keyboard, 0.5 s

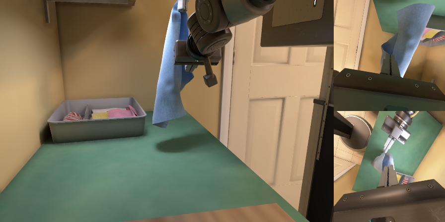R 45 -127 745, -5 98 -21, -64 -20 -74, 2. L 66 41 704, -10 41 91, -99 -2 -10, 2. Base. Camera 301, 0 24 97, 100 0 0

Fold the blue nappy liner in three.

R> a2 f1 w6 k1 e19 l3 x1 L> a1 r2 s4 k2 x2
